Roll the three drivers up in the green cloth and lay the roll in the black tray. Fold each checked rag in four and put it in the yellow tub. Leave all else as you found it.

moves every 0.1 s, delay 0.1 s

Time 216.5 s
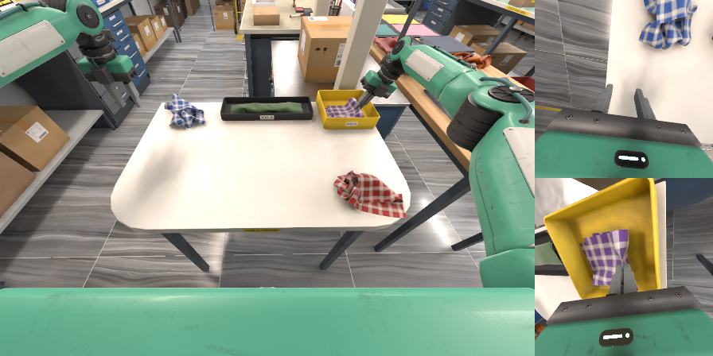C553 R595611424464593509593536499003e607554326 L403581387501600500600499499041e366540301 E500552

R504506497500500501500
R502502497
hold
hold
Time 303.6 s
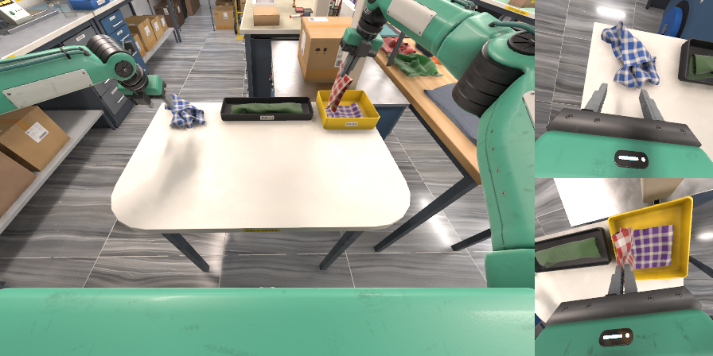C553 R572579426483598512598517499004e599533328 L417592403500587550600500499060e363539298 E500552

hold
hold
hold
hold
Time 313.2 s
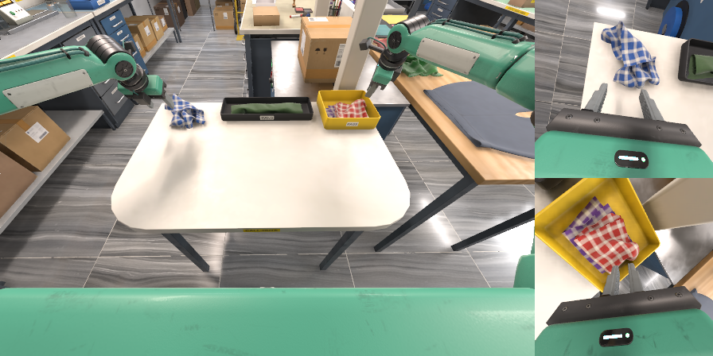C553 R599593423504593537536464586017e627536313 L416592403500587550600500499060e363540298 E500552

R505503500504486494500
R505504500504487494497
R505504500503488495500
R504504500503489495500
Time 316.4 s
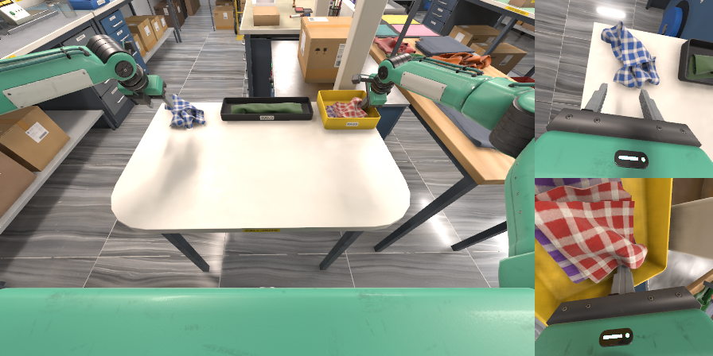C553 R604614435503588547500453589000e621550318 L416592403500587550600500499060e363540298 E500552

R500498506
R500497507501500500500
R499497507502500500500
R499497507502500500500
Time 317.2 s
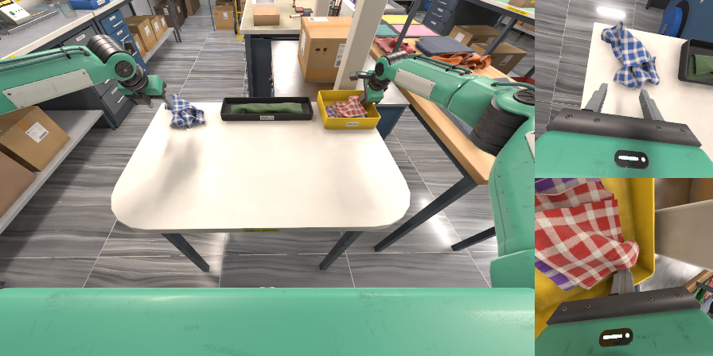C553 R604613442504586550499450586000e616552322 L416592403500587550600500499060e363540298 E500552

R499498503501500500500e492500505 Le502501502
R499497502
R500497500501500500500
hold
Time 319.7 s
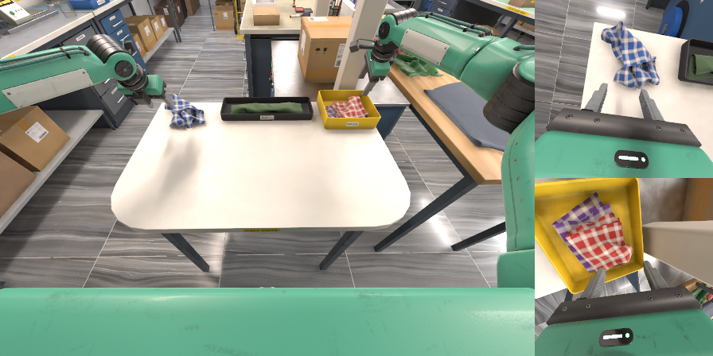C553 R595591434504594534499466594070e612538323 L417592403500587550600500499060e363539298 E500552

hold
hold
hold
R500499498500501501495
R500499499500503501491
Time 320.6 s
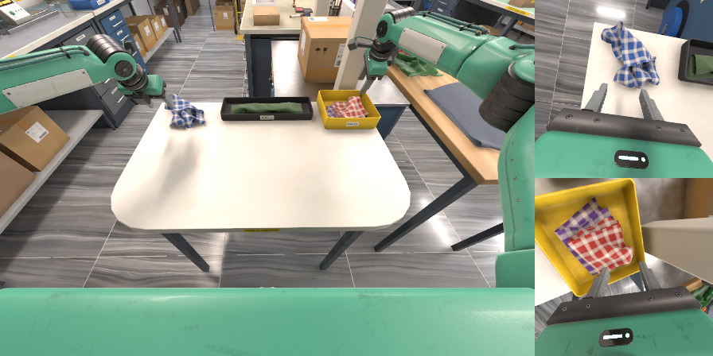C553 R594592434504594534510466594056e611538323 L416592403500587550600500499060e363539298 E500552

R496502499501512504500
R496502499500513504496
R495503499500515505500
R495503500500516506495
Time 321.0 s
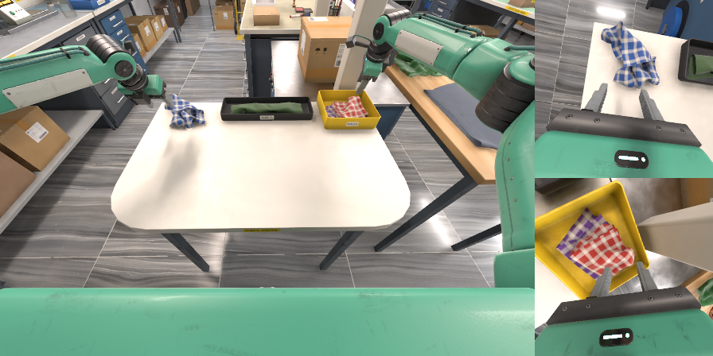C553 R593593434505594534530467589047e610539324 L416592403500587550600500499060e363539298 E500552

R495504500500517506500e490502504
R495504499500518506495e490501505
R495504499501518506500e492502505
R494504500501518506495
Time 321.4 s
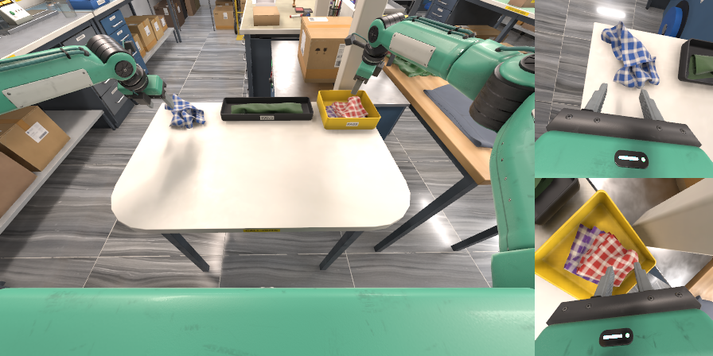C553 R590596435505594533555470578037e608539325 L417592403500587550600500499060e363539298 E500552

R494505500500518506500
R494505500500519506496
R495505500500519506500
R495505500501518506495
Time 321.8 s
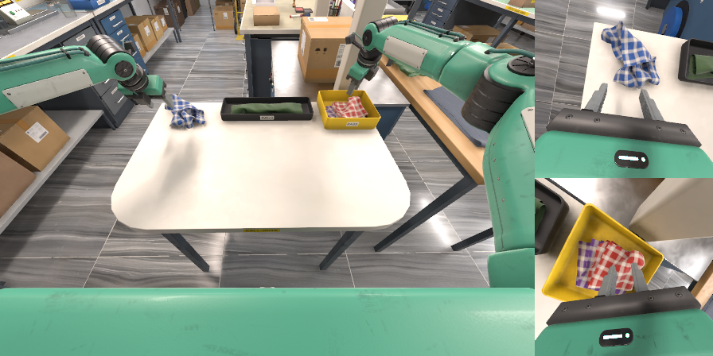C553 R588598436506595532577476559028e606541326 L417592403500587550600500499060e363539298 E500552

R495506499501517506500
R495506499500516506495
R495505500500515505500
R495506500500514505496
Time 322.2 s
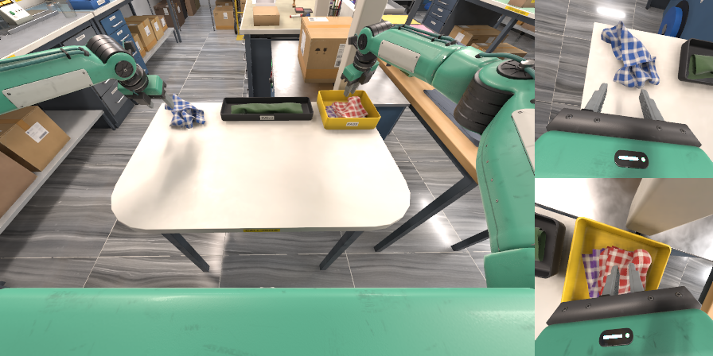C553 R585601436505595531591482538018e604542327 L416592403500587550600500499060e363539298 E500552

R497506500501513504500e490502505
R498506500501512504496e491503504
R497505500500510503500
R497506500500508503497
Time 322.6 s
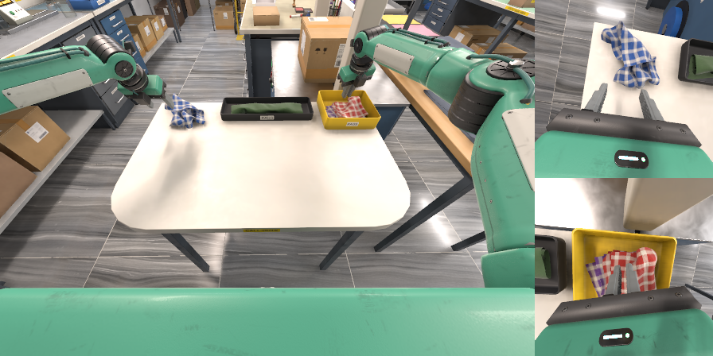C553 R584604437506595531597487521010e602543328 L417592403500587550600500499060e363539298 E500552

R498506500500505502500
R500506499500503501500
R500506500
R501507500
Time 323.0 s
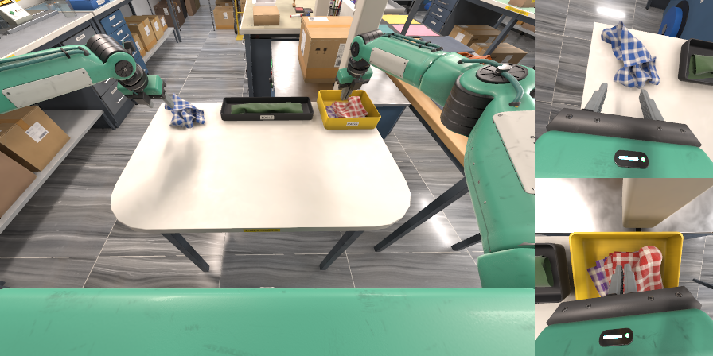C553 R583607437505595531598489516004e600545329 L417591403500587550600500499060e363539298 E500552

R501508500
R501509500
R500510501
R500511501
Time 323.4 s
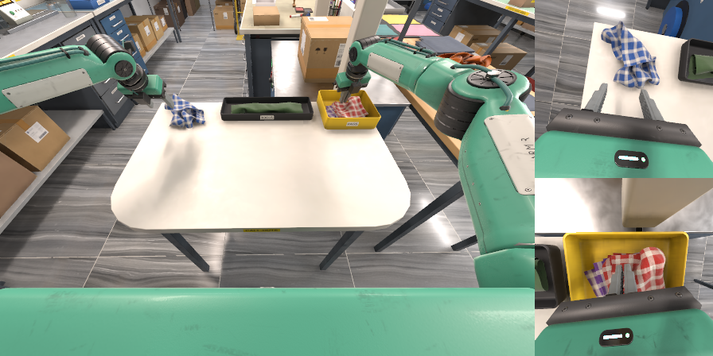C553 R583611438505595530598489516004e599548330 L417592403500587550600500499060e363539298 E500552

R500510500
R501509500
R500508500
R500506500
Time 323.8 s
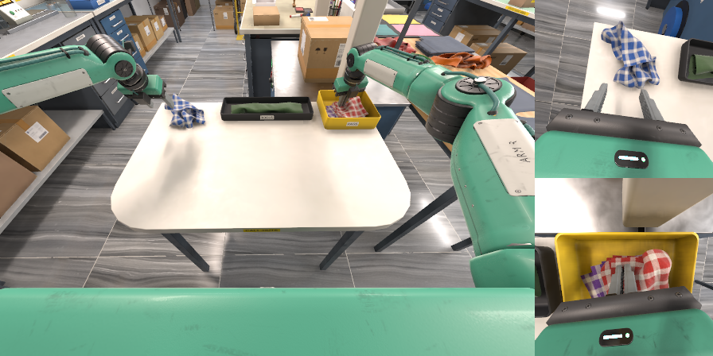C553 R583615439505595530598489516004e597551330 L417592403500587550600500499060e363539298 E500552

R500505499
hold
R501505499
hold
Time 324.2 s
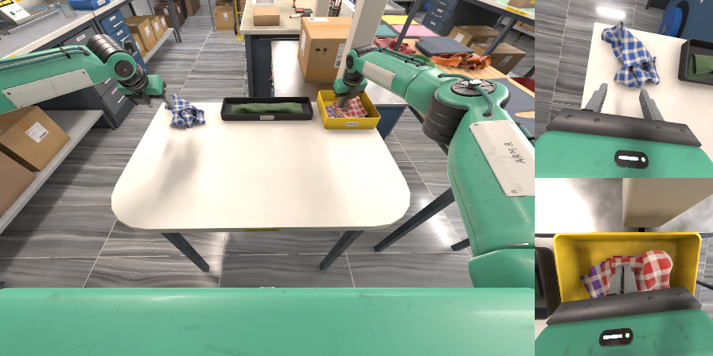C553 R583616440505595531598489516004e596552331 L417592403500587550600500499060e364539298 E500552

hold
R500503499
R500501498500501500500
R499501498500503501500
R497501498500504501500
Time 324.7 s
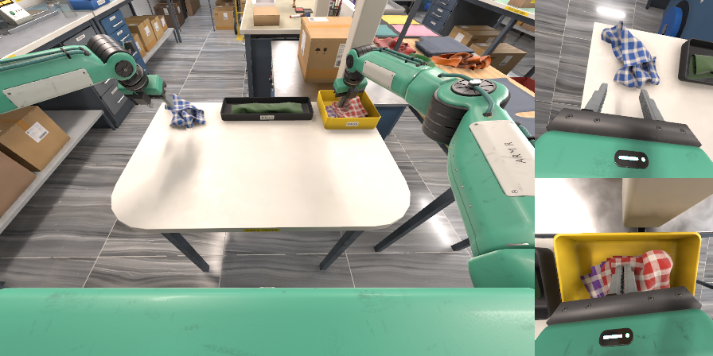C553 R583615439505595531599490514003e597551331 L417592403500587550600500499060e364539298 E500552

R495501497501505501500
R494501497501506502500
R495501497500506502500
R495501497500505502500
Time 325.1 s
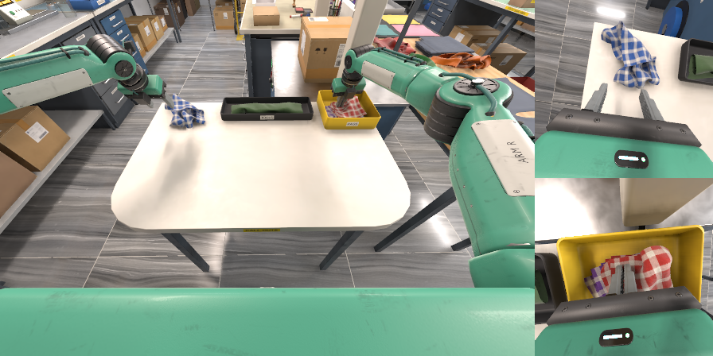C553 R581615439506595531600492506003e597551331 L417591403500587550600500499060e363539298 E500552

R495501497500505502500
R495501497500505502508
R498501497
R502501497500501500507e496500501
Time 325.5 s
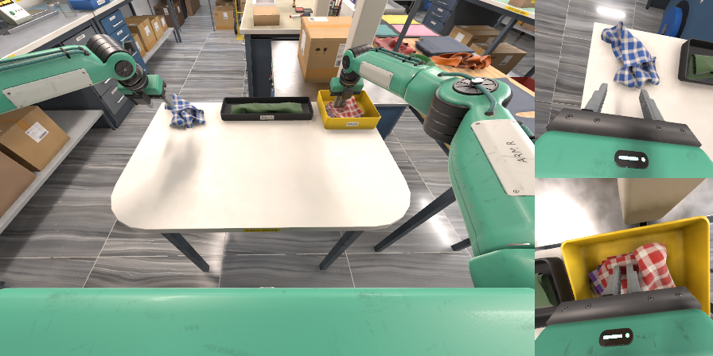C553 R580615439505595531600494500011e597551330 L417592403500587550600500499060e363539298 E500552

R504501498
R504501498500500500507
R505501498
R505501498500500500507
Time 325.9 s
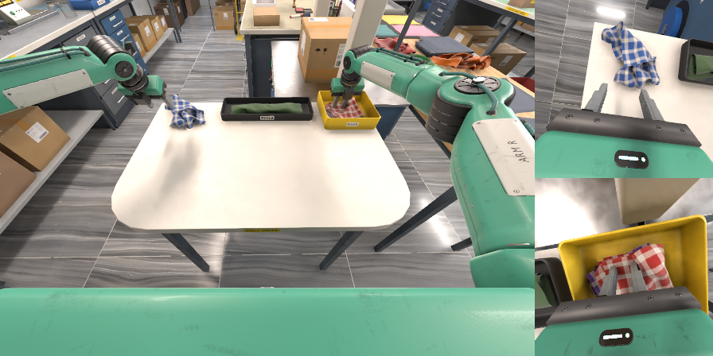C553 R581616438505595531600495500025e597550330 L417592403500587550600500499060e364539298 E500552

R506501498
R506501498500500500507
R507501498
R506501499500500500507
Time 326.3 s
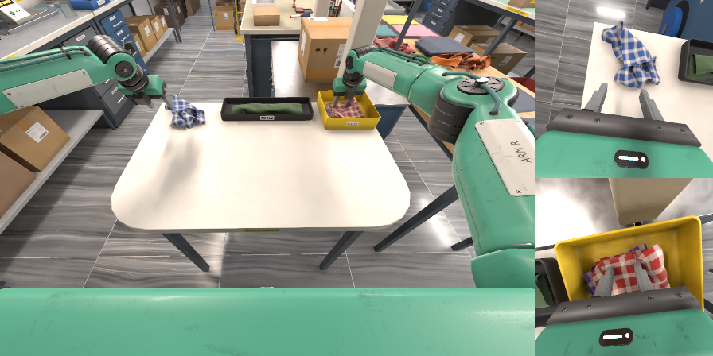C553 R583616438505595531600495500039e599550330 L417592403500587550600500499060e364539298 E500552

R506501499
R505501498500500500507
R505501498
R505501498500500499508
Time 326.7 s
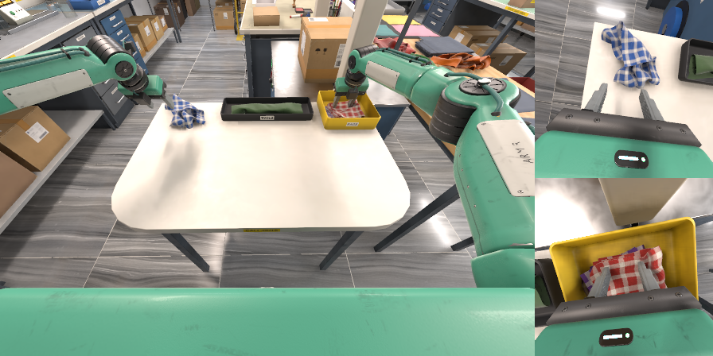C553 R585615438505595531600495500052e599551330 L417592403500587550600500499060e364539298 E500552

R506501498
R506501498500500500507
R506501498
R505501498500500500507
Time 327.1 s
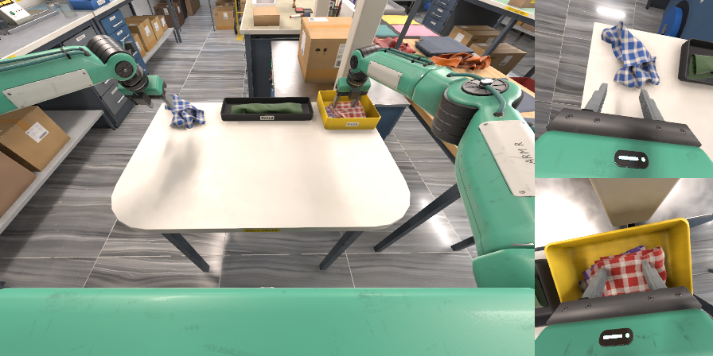C553 R586615438505595531600495500066e600551329 L417592403500587550600500499060e363539298 E500552

R505501498
R505501498500500499507
R506500498
R505500498
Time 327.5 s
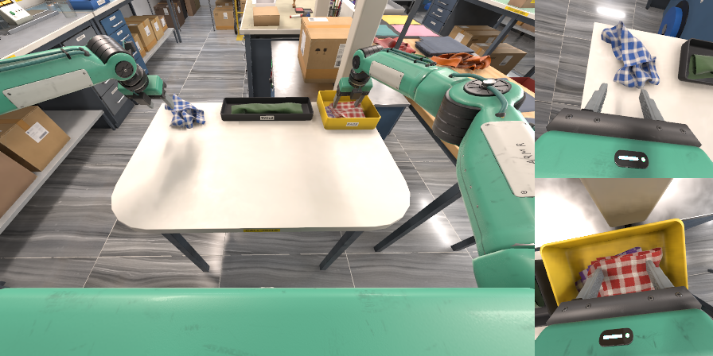C553 R588615438505595531600495500080e601551329 L417592403500587550600500499060e363539298 E500552

R504501499
hold
hold
hold
R502501498500500502500
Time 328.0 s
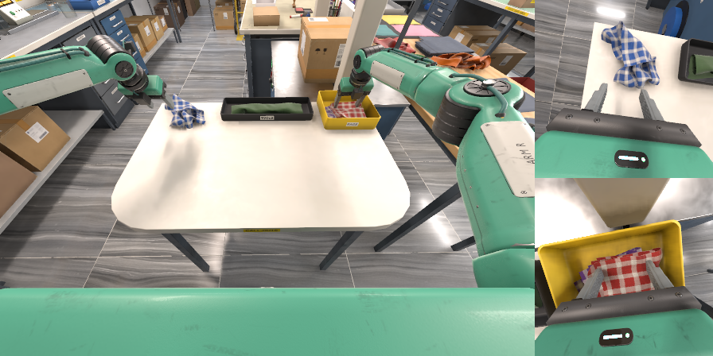C553 R589615438505595531600495500080e601551329 L417592403500587550600500499060e363539298 E500552

R502502498500500504500
R502503498500501504500
R501502498500500504500
R501499498
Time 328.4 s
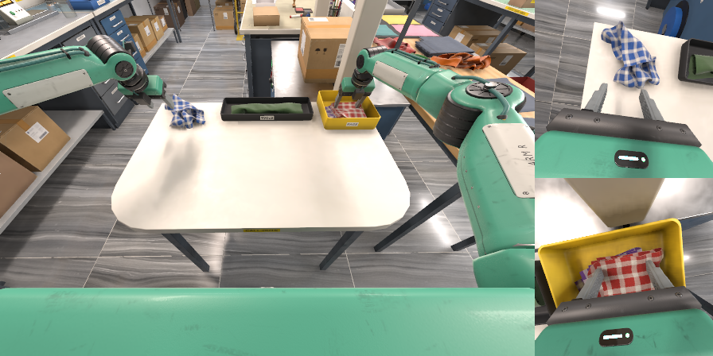C553 R589616438499595531600501499080e602552329 L417592403500587550600500499060e363539298 E500552

R501496498
R500491497
R500486496
R500483496
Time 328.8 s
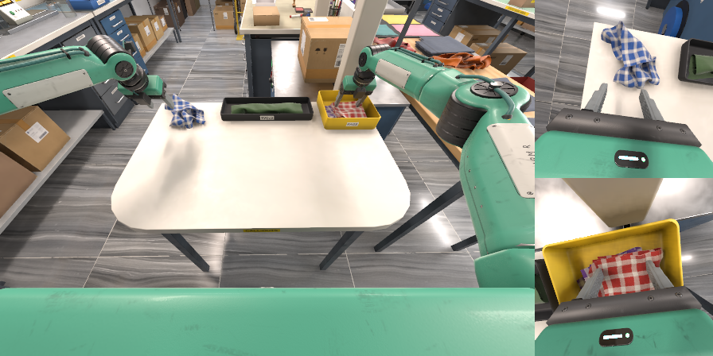C553 R589613438499595531600502500080e603550328 L417592403500587550600500499060e363539297 E500552

R500483496500500500497
R500481494499499500497e498491501
R499480491498498501500e501489498
R499477487497496501500e504487496
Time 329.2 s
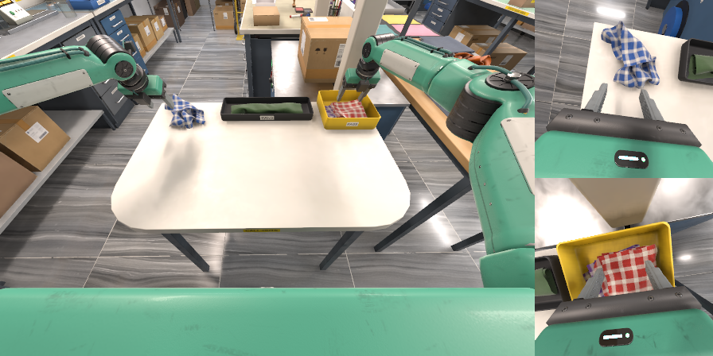C553 R589605436498595530600502501077e606545327 L416592403500587550600500499060e363539297 E500552

R498475484496495501497
R498473482495494501500
R497474481495493501500
R497475482495493501500
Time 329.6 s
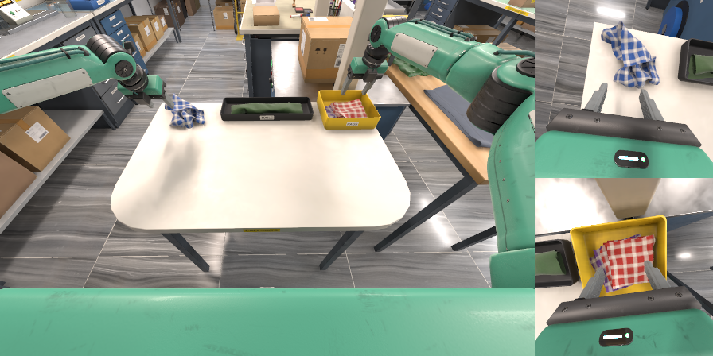C553 R587594429494597523599504510074e610539324 L416592403500587550600500499060e363539298 E500552

R498479484496494501496
R498484488497496501500
R499490491498497501500
R500495495
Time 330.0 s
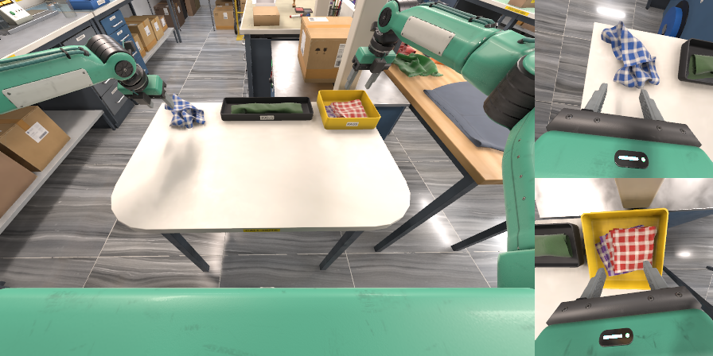C553 R587588424491598518598506517070e612536322 L416592403500587550600500499060e363539298 E500552

R500498498499500500500
hold
R500499498
L500499499501500500497
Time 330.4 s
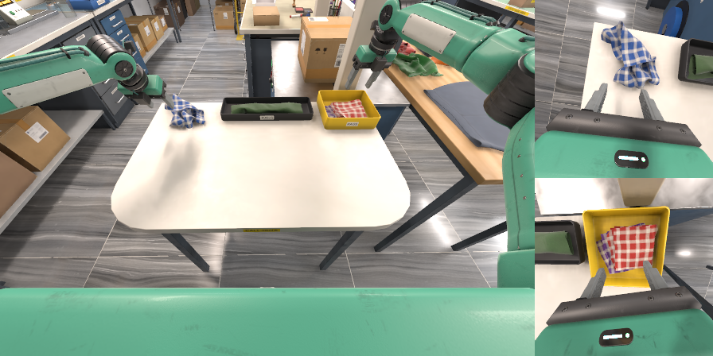C553 R586588424492598517599506516070e612536322 L417592403500587550600500499060e363539298 E500552

R500498497501499500500 L500499499501501500497
R499498495501497501497 L500499499501502501500
R497496492501495502500 L500498499502504503500
R496495490501493502500 L499498499503506505497
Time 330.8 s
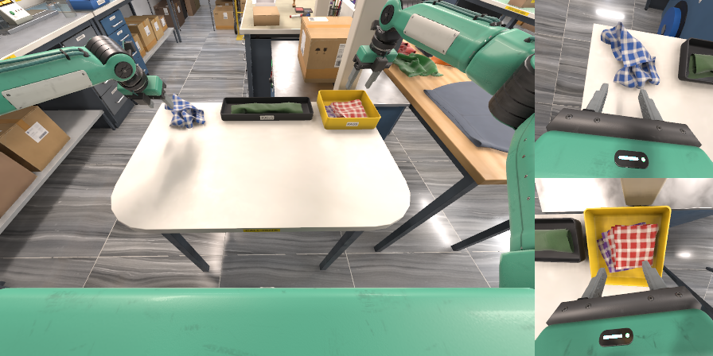C553 R586587422490598518598507520067e614536321 L416592403500586551600502496057e363540297 E500552

R494494487501491503500e509498494 L498499499504508506500
R493493484501490504500 L498500499504509507500
R491492482502489504500 L498499500505510508500
R491492480502487505497 L499499500506512508495e498499497
